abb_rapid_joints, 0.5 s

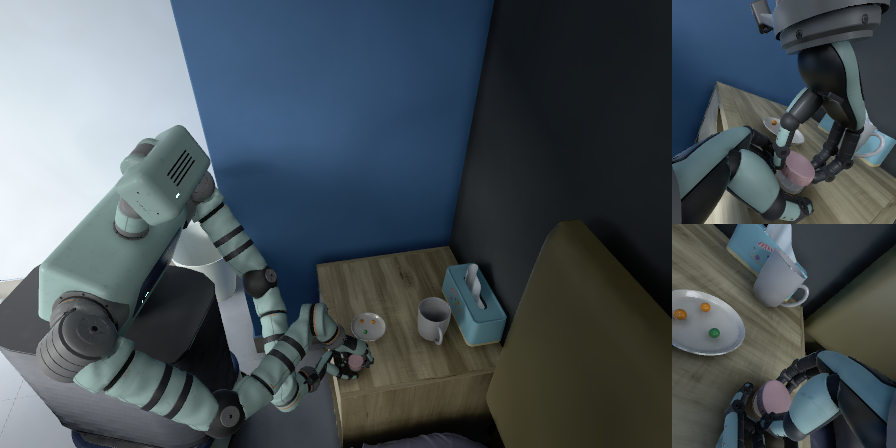R joints 73 15 -52 79 37 -95 97, 628 42 511, 0 0 -100, 100 -1 0, 32, tips 12 17 104, 20 62 105, 5 61 105. L joints 72 -1 -73 45 107 136 -30, 624 42 494, 94 16 -29, 16 -99 0, 33, tips 13 -8 104, 13 -71 105, 5 -37 62. Torso joints 25. Base. Camera 719 -598 1546, -15 74 -65, 98 17 -3
T_ROB_R: MoveAbsJ [72.9,14.7,-52.5,79.1,36.6,-95.3,96.7], vmax, fine, tool0;
T_ROB_R: g_MoveTo 32.3;
T_ROB_R: Set_thumb [12.5,16.6,104.5];
T_ROB_R: Set_index [19.9,62.1,105.4];
T_ROB_R: Set_middle [5.1,60.8,104.8];
T_ROB_L: MoveAbsJ [72.1,-1.0,-72.7,45.3,106.5,135.7,-30.5], vmax, fine, tool0;
T_ROB_L: g_MoveTo 33.0;
T_ROB_L: Set_thumb [12.9,-8.2,104.3];
T_ROB_L: Set_index [12.8,-70.9,105.4];
T_ROB_L: Set_middle [5.4,-36.6,62.3];
Set_torso [25.2];
Set_base [0.0,0.0,0.0];

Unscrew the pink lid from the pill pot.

T_ROB_R: MoveAbsJ [72.8,14.5,-52.9,77.8,36.0,-93.9,96.4], vmax, fine, tool0;
T_ROB_R: g_MoveTo 16.4;
T_ROB_R: Set_thumb [16.5,54.6,88.5];
T_ROB_R: Set_index [17.9,40.1,99.4];
T_ROB_R: Set_middle [4.1,42.8,97.8];
T_ROB_L: MoveAbsJ [72.1,-1.1,-72.5,45.0,106.9,134.9,-30.0], vmax, fine, tool0;
T_ROB_L: g_MoveTo 28.3;
T_ROB_L: Set_thumb [12.8,-12.7,104.3];
T_ROB_L: Set_index [12.8,-66.9,105.4];
T_ROB_L: Set_middle [4.4,-36.6,62.3];
Set_base [0.2,0.0,0.0];
